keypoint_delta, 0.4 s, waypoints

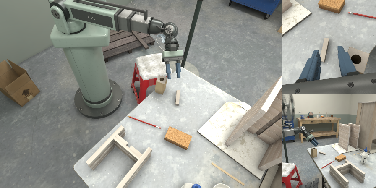R 165 675 597, 10 69 -72, -99 0 -14, 38. Camera 796, 0 81 58, 100 0 0

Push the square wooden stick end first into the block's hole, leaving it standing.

R566553496444497481445497517
